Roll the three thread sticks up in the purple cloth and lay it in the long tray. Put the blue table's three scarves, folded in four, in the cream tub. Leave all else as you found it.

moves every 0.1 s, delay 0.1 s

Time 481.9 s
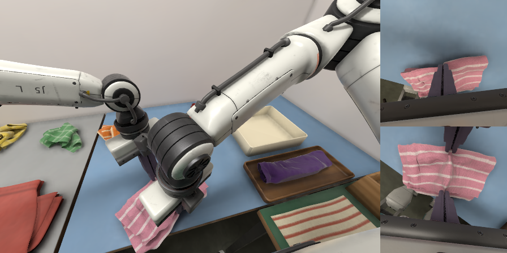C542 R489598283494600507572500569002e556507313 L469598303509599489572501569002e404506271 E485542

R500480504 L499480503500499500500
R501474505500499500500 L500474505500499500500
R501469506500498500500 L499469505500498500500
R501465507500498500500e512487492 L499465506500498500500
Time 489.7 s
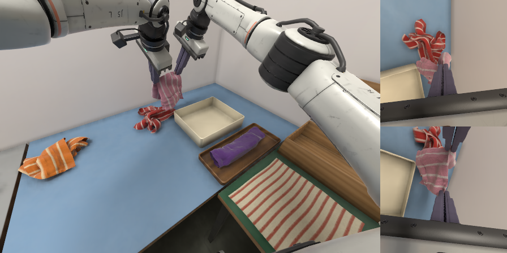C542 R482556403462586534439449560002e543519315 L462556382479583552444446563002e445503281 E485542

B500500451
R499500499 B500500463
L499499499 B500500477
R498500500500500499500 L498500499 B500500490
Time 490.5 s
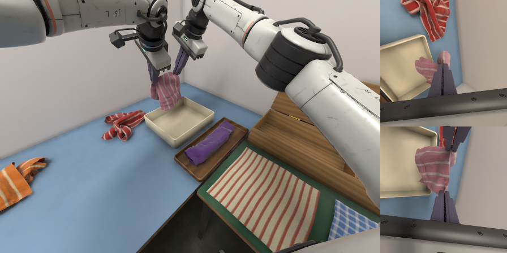C542 R481556403462586534438449560002e539518315 L461556382479583552444446563002e442502279 E485542

hold
hold
hold
hold
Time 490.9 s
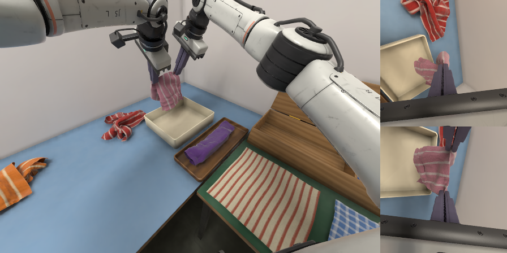C542 R481556403462586534438449560002e540518315 L461556382479583552444446563002e442502279 E485542

hold
hold
hold
hold
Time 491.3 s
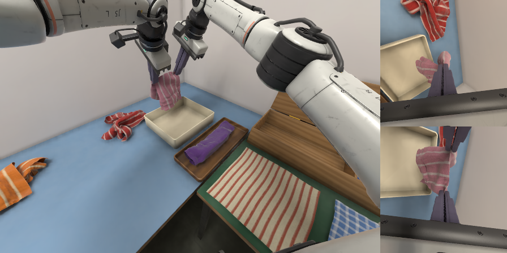C542 R481556403462586534438449560002e540518315 L461556382479583552444446563002e442502279 E485542

hold
hold
hold
R498502501 L499502501
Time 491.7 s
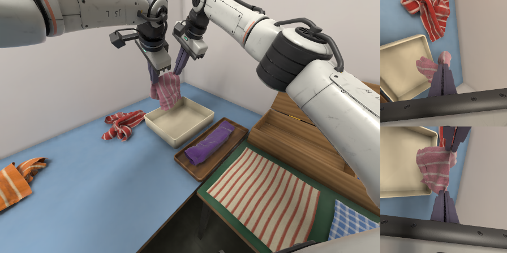C542 R481556403462586534438449560002e540518315 L461556382479583552444446563002e442502279 E485542

R496504503501500501500 L497505503501500501500
R494507505502500502500 L494508505502500502500e495505503
R494510506503500503500 L493510505502500503500e494507504
R492513507503500503500 L492512506502500503500
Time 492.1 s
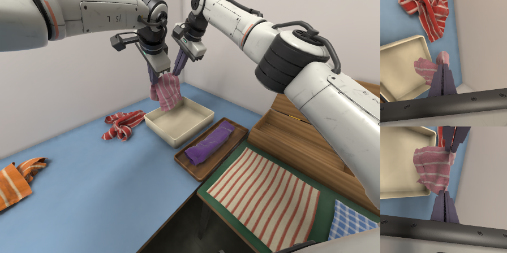C542 R480558404461585535439447559002e540520316 L460558383478582553445444562002e441504280 E485542

R491514508503500503500 L491513507503500503500
R492515507502500503500 L492516507503499502500
R493516506502500503500 L494517506502499502500e496512505
R495517506502500502500 L495517505502500502500e495512506
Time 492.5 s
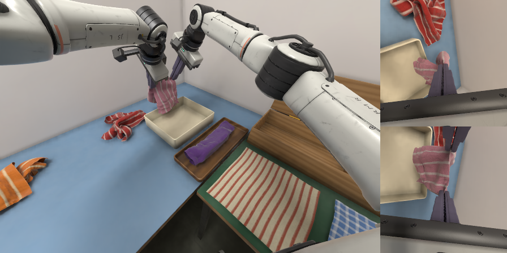C542 R476565407457581539442442557002e542526317 L456565386474578557447439559002e439508282 E485542

R495516506502500502500 L495517505502500502500e495511504
R496515504502500502500 L495515504
R498513503 L497513502501500501500
R499510501 L500510500e506497500
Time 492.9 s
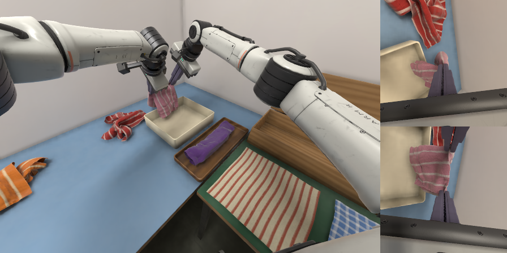C542 R474572409454579541443439555002e543530318 L454572388472576558448437558002e438512283 E485542

R499506499 L500507500e512492497
R501503499 L500502500e509494498
hold
hold
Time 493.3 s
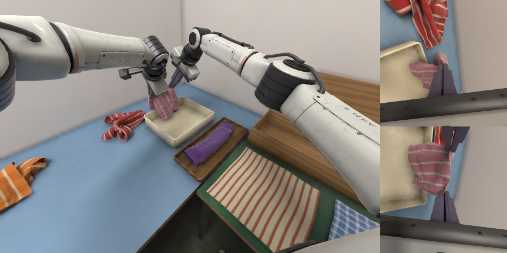C542 R474574409454579541443439555002e544531318 L453575388471576558448436557002e441509282 E485542

hold
R500500500
hold
R500501500 L501501500499501500500
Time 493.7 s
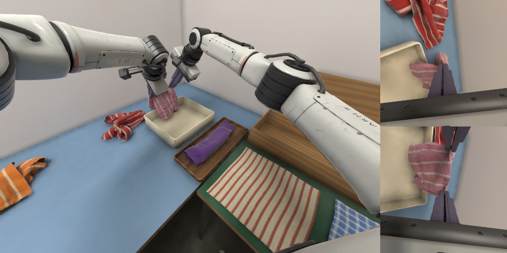C542 R474574409454579541443439555002e544531318 L454575388472576558448437557002e441509282 E485542

R501503500 L501502499498502501500
R501504500 L501504499497504501500e495505502
R501505499 L502505499496505501500e493508503
R502506498499501499500 L502506498495505500500e494509503
